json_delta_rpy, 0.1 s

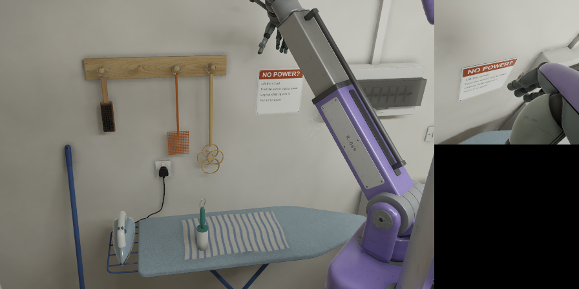R 586 -168 1496, 28 6 -96, -2 -100 -7, 93, tips 15 -10 122, 21 103 119, 4 105 123, -13 105 119, -28 101 98. Camera -124 971 1765, 58 -70 -43, -77 -64 1

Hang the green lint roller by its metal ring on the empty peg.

{"arm": {"position": {"x": -0.7, "y": 9.1, "z": -14.5}, "rotation": {"roll": 1.0, "pitch": -1.1, "yaw": 2.0}}}
